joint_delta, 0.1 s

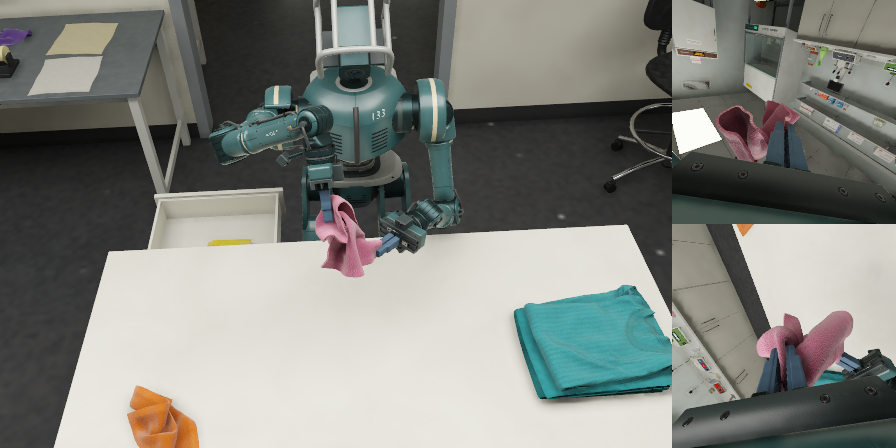R joints 114 19 -72 73 83 -101 -34, 558 -81 1261, 48 8 -87, -88 6 -48, 9. L joints 20 7 -16 119 -133 39 -21, 528 33 1106, 72 -68 16, 69 73 1, 3. Torso joints 383. Base. Camera 1593 -52 2281, -70 -1 -71, 3 100 -4

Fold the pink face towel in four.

R491515501523499502509497 L548519517527483630572498 B500500500
